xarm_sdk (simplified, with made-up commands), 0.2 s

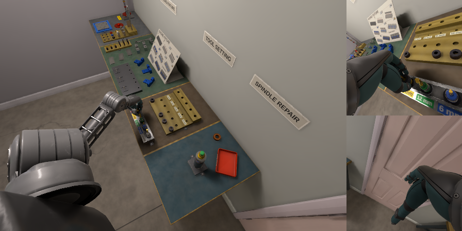R 344 -400 484, 0 0 -100, 100 0 0, 96, tips 15 -12 123, 21 106 124, 4 106 125, -13 107 122. L 247 612 68, 0 0 -100, -71 -70 0, 23, tips 15 -27 125, 24 -65 126, 6 -66 126, -10 -40 66. Base. Head 63 56. Camera 192 63 782, 25 50 -83, 89 -45 0
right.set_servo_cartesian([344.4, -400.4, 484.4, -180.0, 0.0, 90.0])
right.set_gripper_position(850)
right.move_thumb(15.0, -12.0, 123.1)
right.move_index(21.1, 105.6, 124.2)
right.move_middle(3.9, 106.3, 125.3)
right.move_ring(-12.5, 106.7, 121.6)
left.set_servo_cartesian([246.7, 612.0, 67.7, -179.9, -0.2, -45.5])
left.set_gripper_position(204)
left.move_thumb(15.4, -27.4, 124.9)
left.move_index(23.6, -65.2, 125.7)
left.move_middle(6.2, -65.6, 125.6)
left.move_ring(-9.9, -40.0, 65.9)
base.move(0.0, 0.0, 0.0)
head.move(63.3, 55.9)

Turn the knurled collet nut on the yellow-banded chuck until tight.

right.set_servo_cartesian([344.5, -400.3, 484.7, -179.9, 0.0, 90.1])
left.set_servo_cartesian([247.2, 610.7, 67.7, -179.9, -0.2, -28.5])
left.set_gripper_position(57)
left.move_thumb(15.4, -27.4, 123.9)
left.move_index(23.6, -59.2, 125.7)
left.move_middle(6.2, -59.6, 125.6)
left.move_ring(-9.9, -39.7, 65.8)
